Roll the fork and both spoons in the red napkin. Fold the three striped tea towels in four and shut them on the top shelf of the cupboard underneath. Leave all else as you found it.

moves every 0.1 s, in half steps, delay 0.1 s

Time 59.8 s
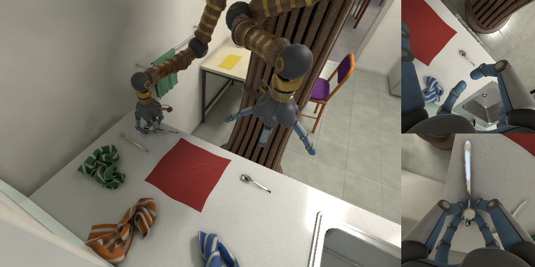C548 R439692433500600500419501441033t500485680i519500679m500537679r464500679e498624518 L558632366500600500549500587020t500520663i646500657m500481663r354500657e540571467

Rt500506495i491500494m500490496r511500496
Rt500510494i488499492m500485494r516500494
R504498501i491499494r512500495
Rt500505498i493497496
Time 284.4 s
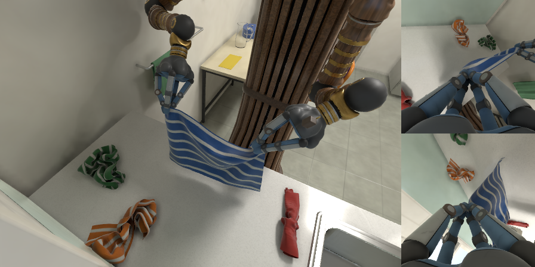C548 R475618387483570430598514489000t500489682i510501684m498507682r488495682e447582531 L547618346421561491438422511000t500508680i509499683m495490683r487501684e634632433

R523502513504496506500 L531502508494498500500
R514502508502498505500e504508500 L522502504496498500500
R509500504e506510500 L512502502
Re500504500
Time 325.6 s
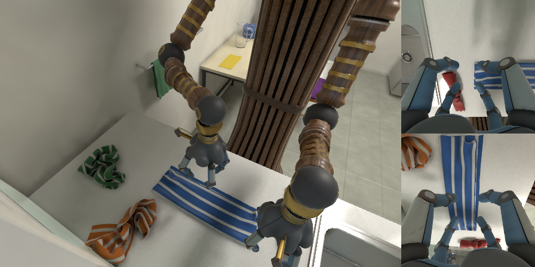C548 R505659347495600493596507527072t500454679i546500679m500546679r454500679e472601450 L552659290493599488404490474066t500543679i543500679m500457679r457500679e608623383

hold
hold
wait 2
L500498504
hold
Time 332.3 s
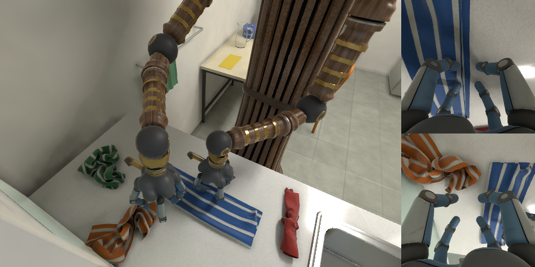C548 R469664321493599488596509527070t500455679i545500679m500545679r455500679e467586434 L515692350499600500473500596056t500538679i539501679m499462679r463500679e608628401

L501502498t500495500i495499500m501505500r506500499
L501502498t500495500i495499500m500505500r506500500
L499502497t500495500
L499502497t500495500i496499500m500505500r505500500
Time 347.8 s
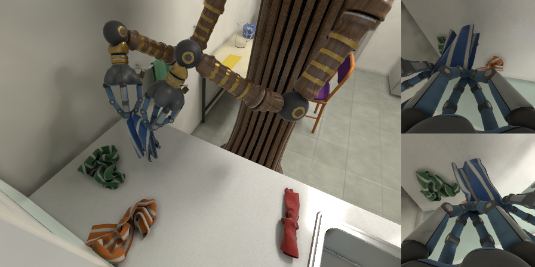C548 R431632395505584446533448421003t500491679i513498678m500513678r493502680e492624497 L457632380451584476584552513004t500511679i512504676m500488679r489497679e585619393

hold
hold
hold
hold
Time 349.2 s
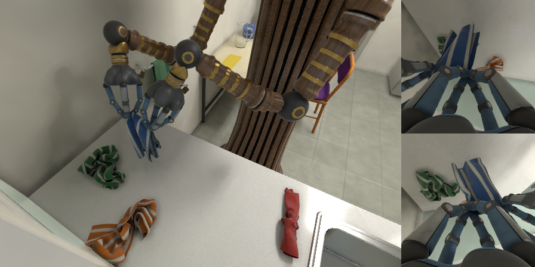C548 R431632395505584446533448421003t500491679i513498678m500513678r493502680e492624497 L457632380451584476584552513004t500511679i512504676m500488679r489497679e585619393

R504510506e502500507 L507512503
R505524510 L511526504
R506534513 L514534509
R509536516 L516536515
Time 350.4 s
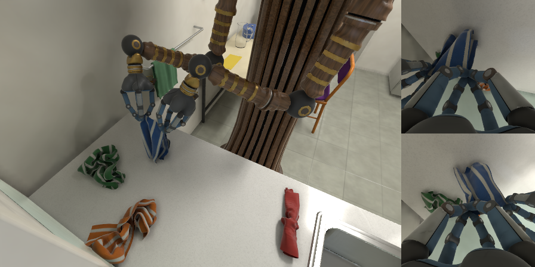C548 R438650410505584445533447422003t500491679i513498678m500513678r493502680e518631494 L467650394451584476584553513004t500511679i512504676m500488679r489497679e598627405

R523530536 L524530537497500501500
R523530536499500502500 L524532537
R524532537 L523532536
R524532537 L523532535497500501500
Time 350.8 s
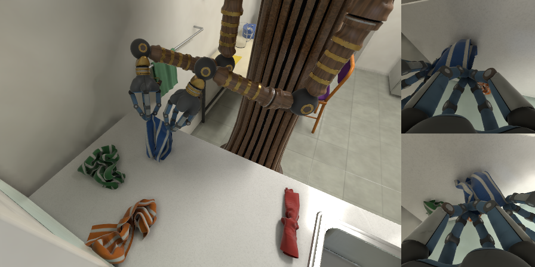C548 R443657418504583444533446423003t500491679i513498678m500513678r493502680e531632489 L471657402451584475584553512004t500511679i512504676m500488679r489497679e605629411

R523532536500500500500 L525532535
R523532535e542496473 L523532536499500502500
R523532535499500502500e542494473 L523532536499500502500
R523532535499500502500 L523532535497500501500
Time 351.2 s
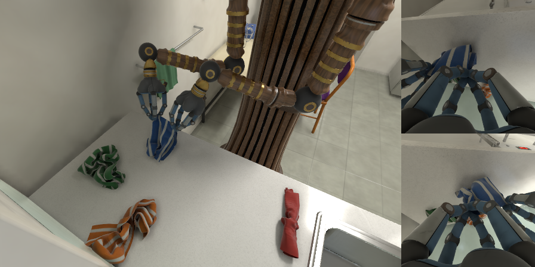C548 R447664425504583444533446423003t500491679i513498678m500513678r493502680e543632484 L475664409450583474584554512004t500511679i512504676m500488679r489497679e611631417

R523532535499500502500 L523534535497500501500
R521532536499500502500 L523534535497500503500
R519532533497500501500 L521532534
R520532531 L519532533497500501500
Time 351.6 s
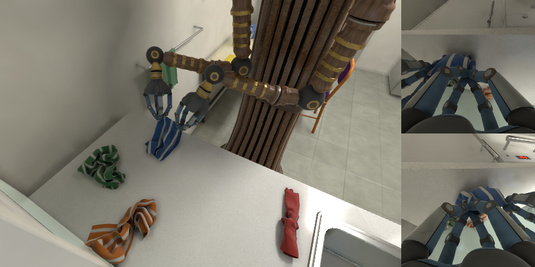C548 R451672433503581442534445424003t500491679i513498678m500513678r493502680e551630480 L480672417449582472583555510004t500511679i512504676m500488679r489497679e617632422

R520528527 L517528528
R517524523499500502500 L517524523497500501500
R513518518e511496487 L514518518
R510514514 L511514515
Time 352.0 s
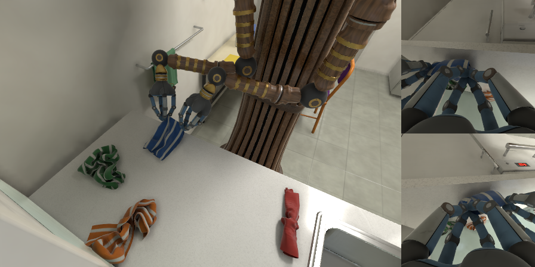C548 R454678439502581441535444425003t500491679i513498678m500513678r493502680e556629478 L483678423449581471583555509004t500511679i512504676m500488679r489497679e621632426

hold
L504502501
R504498501
R504498501
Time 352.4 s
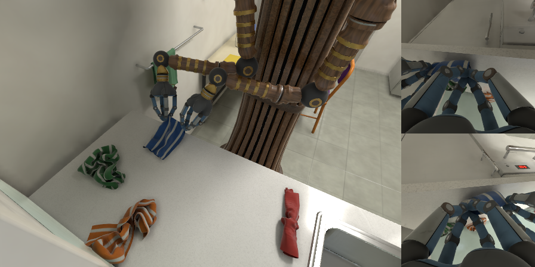C548 R455680440502581441535444425003t500491679i513498678m500513678r493502680e557628476 L484680424449581471583556510004t500511679i512504676m500488679r489497679e622632427

hold
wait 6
R505502504 L507502505499500502500
R507508509497500501500 L509508510
R511514515495500502500 L511514515497502503500
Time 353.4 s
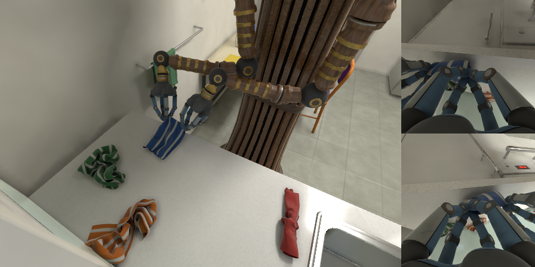C548 R455680441502581441535444425003t500491679i513498678m500513678r493502680e558628476 L484680424449581471582556510004t500511679i512504676m500488679r489497679e623632427

R514518520495500502500 L512518519495502502500
R516520521497500503500 L514520520495500502500
R514520520497500503500 L514518520494500504500e510500502
R513516518497500503500 L514516520
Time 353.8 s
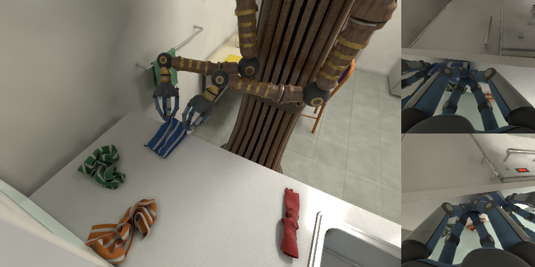C548 R457684444501579438536442427003t500491679i513498678m500513678r493502680e560628475 L486684428447579469582557507004t500511679i512504676m500488679r489497679e625632429

R510514514497500503500 L513516518497500503500
R509510510 L509512510
R507506509 L506506507
hold
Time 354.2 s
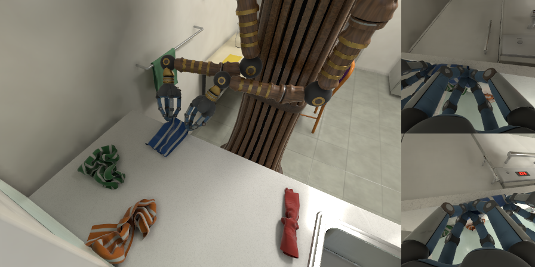C548 R459687447500577436537441428003t500491679i513498678m500513678r493502680e562627475 L488688431446577467580559506004t500511679i512504676m500488679r490497679e627632429

hold
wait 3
Rr524498484 Lt500486491m500522486
Rt500506494i490502492m500489492r513498489 Lt500494494i493496495m500512491r513503490
Rt500489499i507502498m500506498r491498497 L504500501t500511499i509496500m500493497r493503497
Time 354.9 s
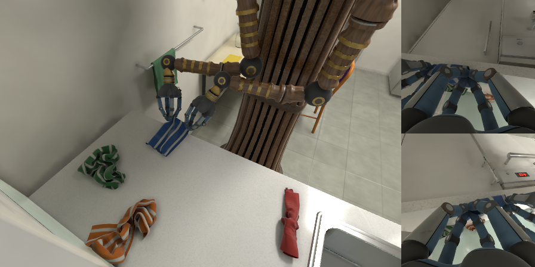C548 R459688448500577437537441428003t500491679i513498678m500513678r493502680e562627475 L488688432446577467580559506004t500511679i512504676m500488679r490497679e627632430

Rt500479501i519502501m500519501r474498502 Lt500520501i520496503m500480500r477502500
Rt500481501i522503502m500522502r472498501 Lt500522502i522496504m500478501r476502501
Rt500484501i517501503m500517502r479499501 Lt500515501i518498503m500481502
Rt500493500i507501501m500507501r492500499 Lt500505500i507499501m500492501r492500501
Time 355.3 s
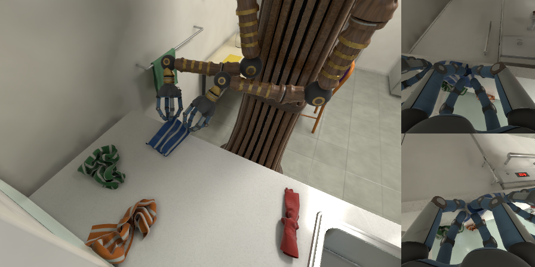C548 R459688448500577437537441428034t500473679i527499677m500527678r474500679e562627475 L488688432446577467580559506036t500529679i527500677m500474678r474500678e627632430

Rr498500500
R504500501
Li499500500
R504500501 L504500501m500501500
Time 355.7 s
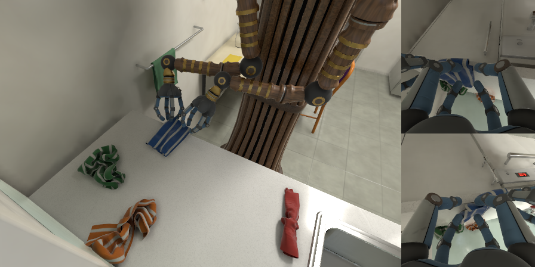C548 R459688448500577437537441428048t500466679i534500678m500534679r466500679e562627475 L488688432446577467581559506049t500534679i534500678m500466679r466500679e627632430

hold
R504500501 L503500503
hold
hold
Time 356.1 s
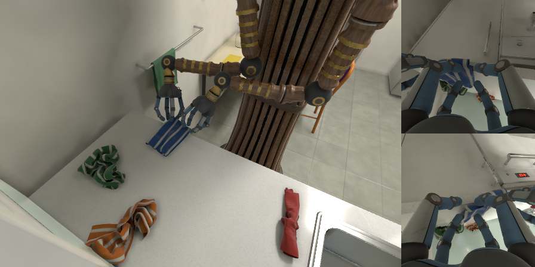C548 R460688448500577437537441428048t500466679i534500678m500534679r466500679e562627475 L488688432446577467580559506048t500534679i534500678m500466679r466500679e627632430

hold
R500494511 L515490495
R498490523 L525482490
R498482529 L532474489e533500508
R496476526 L534470485
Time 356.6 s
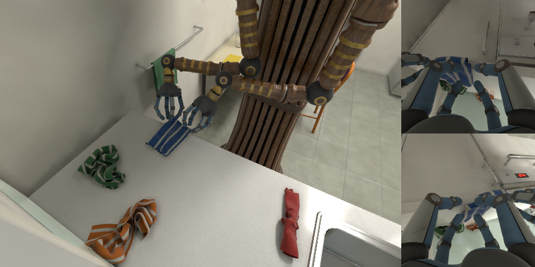C548 R459688450500577437537441428048t500466679i534500678m500534679r466500679e561627475 L491687431446577467581559506048t500534679i534500678m500466679r466500679e630632431

R495468519e485504501 L533466481
R491462512e485502501 L531462475
R491456501e486504503 L529462475
R490454492e487504506 L526462471
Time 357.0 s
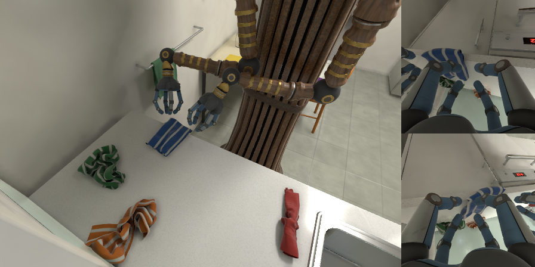C548 R457681455499577437537441428048t500466679i534500678m500534679r466500679e559628476 L497679427446577467580559506048t500534679i534500678m500466679r466500679e638632434

R490456486 L526462471
R491458484 L523462473
R491464484 L520468476
R493468485 L517472479
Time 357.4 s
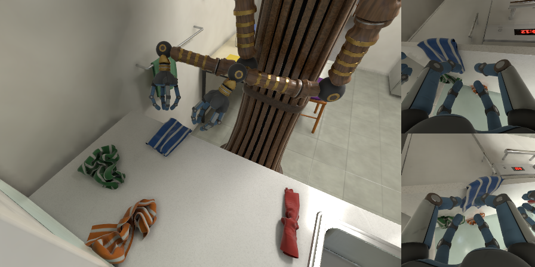C548 R455672452500578437537441428048t500466679i534500678m500534679r466500679e557629477 L502671421446577467580559506048t500534679i534500678m500466679r466500679e644631436

R496474488 L515478482
R497480490 L513482488
R500488496497500501500 L508490495
hold
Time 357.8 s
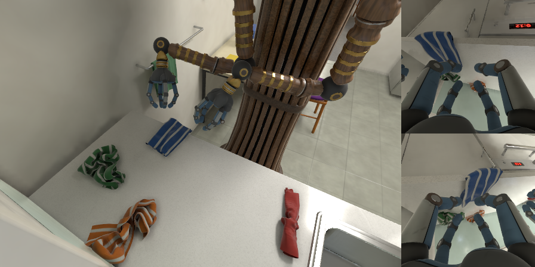C548 R453666449500578437537441428048t500466679i534500678m500534679r466500679e555629478 L505666417446577467581559506048t500534679i534500678m500466679r466500679e646631437

hold
hold
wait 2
R502500501 L500498500
hold
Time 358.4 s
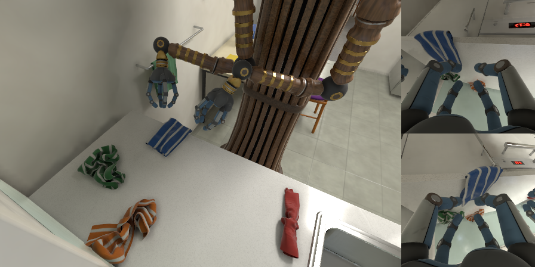C548 R453666449499577436537441428048t500466679i534500678m500534679r466500679e555629478 L506666417446577467580559506048t500534679i534500678m500466679r466500679e646631437

R499498502 L502500501
hold
hold
R497494475499498502500t500499500i501500500m500501500r499500500 L499494480496502499500t500503500i503500500m500497500r497500500
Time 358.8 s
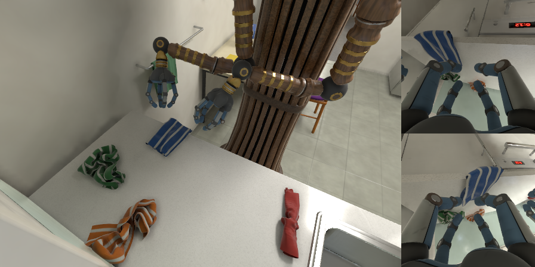C548 R453666449499577436537441428048t500466679i534500678m500534679r466500679e554629479 L505666417446577467581559506048t500534679i534500678m500466679r466500679e646631437

R487488450499496504500e489502500 L497490456494504498500t500504500i504500500m500496500
R481484433499492508500e484504502 L496490438494506498500r497500500
R475482424498492512500e482504508 L494490431493508495500
R474480417496492511500e477506515 L494488425491510495500
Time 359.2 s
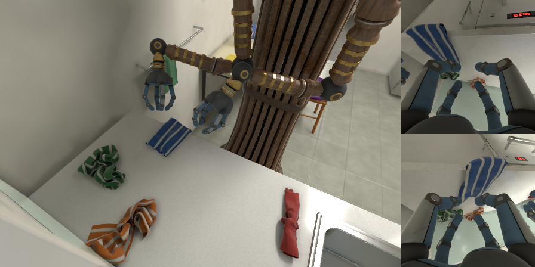C548 R450664440499577436541442430050t500466679i535500678m500535679r465500679e552630479 L504665409446577466581558502055t500538679i537500678m500463679r463500679e644631436

R473478413496492511500e470506516 L494486421491510495500
R471476412495492513500e463506518 L492484420491508495500
R472478410495490513500e455506522 L492484420491508495500
R472478410495490513500 L495486419491510495500
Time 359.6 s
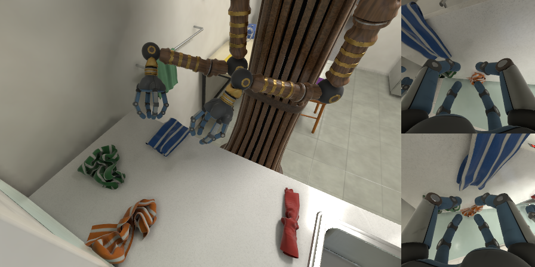C548 R443660421497575434550444434050t500465679i535500678m500535679r465500679e545631483 L502662391447577465584554492056t500538679i538500678m500463679r463500679e640632433

R472478410495492513500 L495486419491510496500
R472476410496492511500 L492486420491508496500
R472476410496492511500 L492486420491508495500
R470480409493492512500 L491488422491510495500
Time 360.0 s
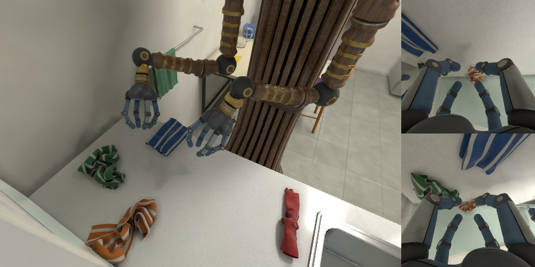C548 R437656401497573432559447439050t500465679i535500678m500535679r465500679e531632489 L500659373447577464585550483056t500538679i538500678m500463679r463500679e634632429

R473484408493492512500 L489490421491508495500
R475488409493494508500 L483494421493506497500
R475494409492496503500e403480512 L478500423496506500500
R475500407492496503500 L475504424
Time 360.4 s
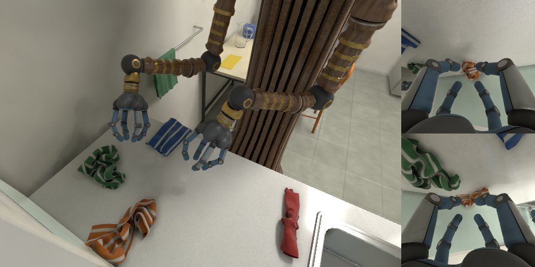C548 R430653381496571430567450445050t500465679i535500678m500535679r465500679e511630494 L497658356448577463585545474056t500538679i538500678m500463679r463500679e626633423

R475506407492496503500 L470506427499504502500
R478506406493498502500 L468508426499504502500
R477504408491498501500 L470510427499504502500
R477504408491496501500 L470510427499504504500
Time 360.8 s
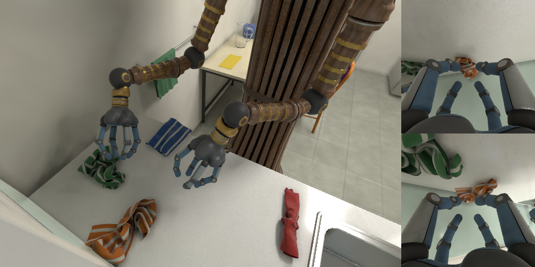C548 R425654360497568427569448449050t500465679i535500678m500535679r465500679e491624492 L490660339446576464584546471056t500538679i538500678m500463679r463500679e616632415

R477504408493498502500 L469510428
R479504409493498502500 L469508430499504502500
R480504413493498502500 L473506432
R480504424493498502500 L476506439499502502500
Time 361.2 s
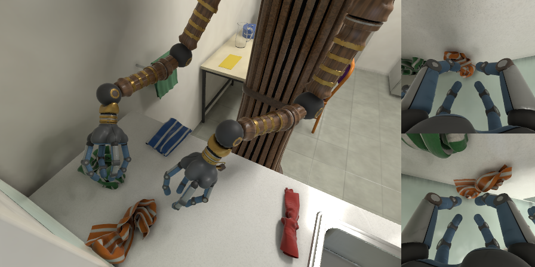C548 R420656340500565424570446454050t500465679i535500678m500535679r465500679e476616481 L482662323444575465583547468056t500538679i538500678m500463679r463500679e607629405

R484502434495498502500e459458446 L478506451497504501500
R490500449496500500500 L485504462
R493498463496500500500 L490502470499500502500
R497496480 L497500486
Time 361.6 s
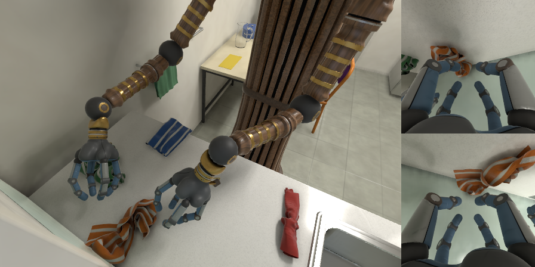C548 R416658325501562422571444457050t500465679i535500678m500535679r465500679e468608470 L477664311443575466582547466056t500538679i538500678m500463679r463500679e600626398

hold
hold
hold
hold
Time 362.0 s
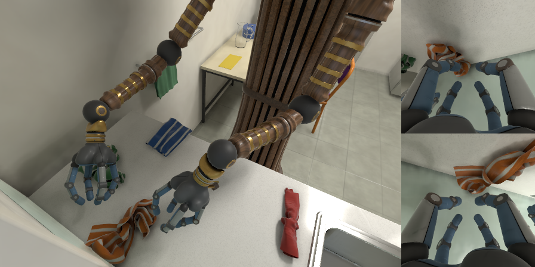C548 R415658322501561421571444457050t500465679i535500678m500535679r465500679e467606468 L476664309443575466582547466056t500538679i538500678m500463679r463500679e599625397

hold
hold
hold
hold
Re494502493 Le493506495
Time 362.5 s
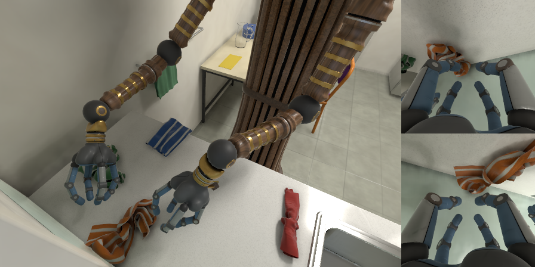C548 R415658322501561421571444457050t500465679i535500678m500535679r465500679e467606468 L476664309443574466582547466056t500538679i538500678m500463679r463500679e599625397

Re491506495 Le491512495
Re491510495 Le492514493
Re493510495 Le492514493
Re493514495 L503496499e492518493
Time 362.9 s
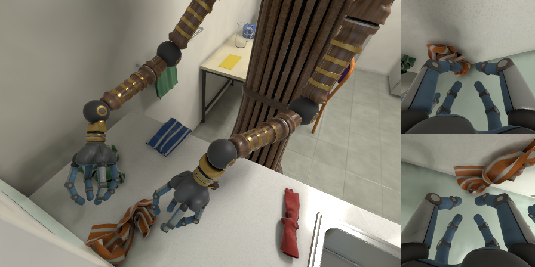C548 R415658322501561421571444457050t500465679i535500678m500535679r465500679e467609469 L476664310443575466582547466056t500538679i538500678m500463679r463500679e599628397

Re491516495 Le492520493
Re491518495 Le491522490
Re491522495 Le491526490
R504496501e489524496 Le491528490
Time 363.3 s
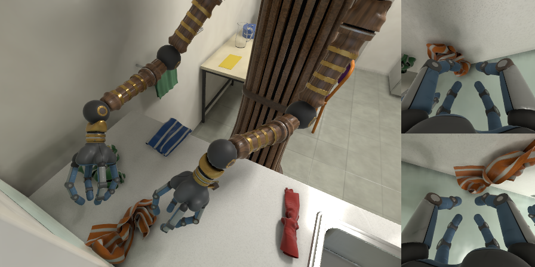C548 R415658322501561421571444457050t500465679i535500678m500535679r465500679e466613469 L476664309443574466581547466056t500538679i538500678m500463679r463500679e598632396

Re489524496 Le489530489
Re489526494 Le487530489
Re488528493 Le487532489
Re487528495 Le487534489
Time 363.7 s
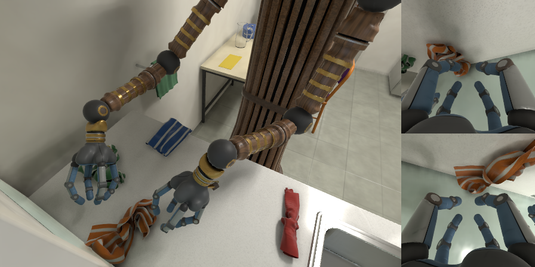C548 R415658322501561421571444457050t500465679i535500678m500535679r465500679e464620470 L476664309443574466582547466056t500538679i538500678m500463679r463500679e597639395

Re486528492 Le485534488
Re486528492 Le485534488
Re486526492 Le486532486
Re486526492 Le486530486
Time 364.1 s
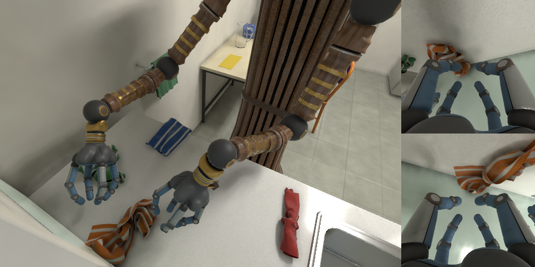C548 R415658322501561421571444457050t500465679i535500678m500535679r465500679e462627470 L476664309443574466582547466056t500538679i538500678m500463679r463500679e595647393

Re486526492 Le486530486
Re486526492 Le484530485
Re486524491 Le484530485
Re486524491 Le484530485
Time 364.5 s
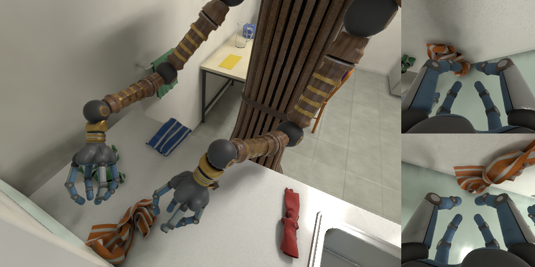C548 R415658322501561421571444457050t500465679i535500678m500535679r465500679e460634470 L476664309443574466582547466056t500538679i538500678m500463679r463500679e593655391

Re486524491 Le484530485
Re486524491 Le484530485
Re485522490 Le482528485
Re485522490 Le482528485
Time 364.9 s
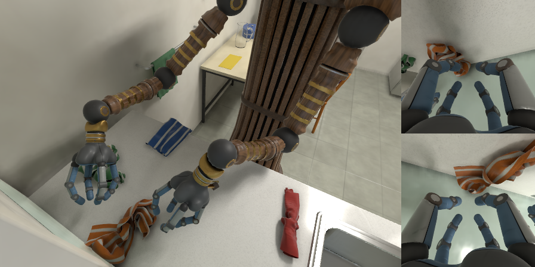C548 R415658322501561421571444457050t500465679i535500678m500535679r465500679e458640470 L476664309443574466581547466056t500538679i538500678m500463679r463500679e590662389

Re485522490 Le482528485
Re485522490 Le482528485
Re485522490 Le483526483
Re486522491 Le483526483
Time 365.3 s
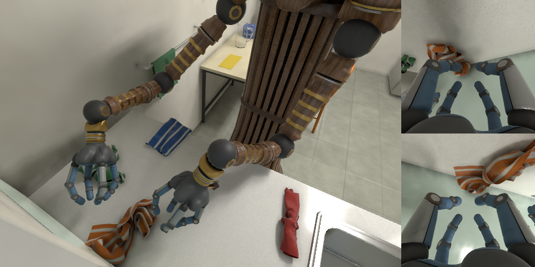C548 R415658322501561421571444457050t500465679i535500678m500535679r465500679e455646469 L476664309443574466581547466056t500538679i538500678m500463679r463500679e587668386

Re486520491 Le482526485
Re485518490 Le482524485
R504498501e489516489 Le484520485
Re491512490 Le487516489
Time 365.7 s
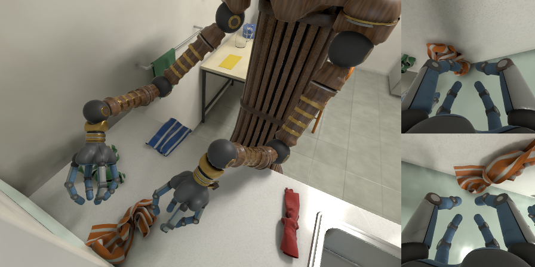C548 R415658322501561421571444457050t500465679i535500678m500535679r465500679e452651468 L476664309443574466581547466056t500538679i538500678m500463679r463500679e584674383

Re493508491 Le489512489
Re493508491 L504500501e490512492
Le492510493
hold
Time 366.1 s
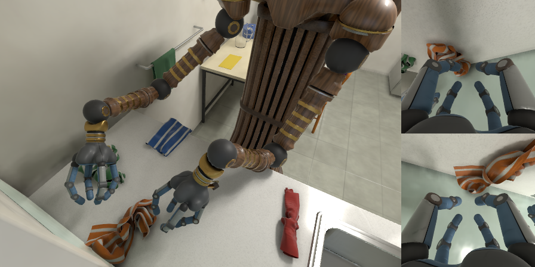C548 R415658322501561421571444457050t500465679i535500678m500535679r465500679e450655467 L476664309443574466581547466056t500538679i538500678m500463679r463500679e582678381

Re497502492 Le496504494
hold
hold
hold
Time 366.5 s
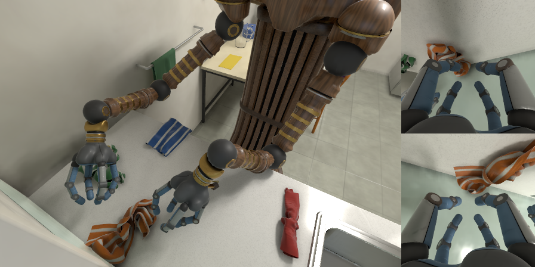C548 R415658322501561421571444457050t500465679i535500678m500535679r465500679e450656467 L476664309443574466582547466056t500538679i538500678m500463679r463500679e581679380

hold
R501506496504506501500
R499514491506512500500
R497522486508520501500
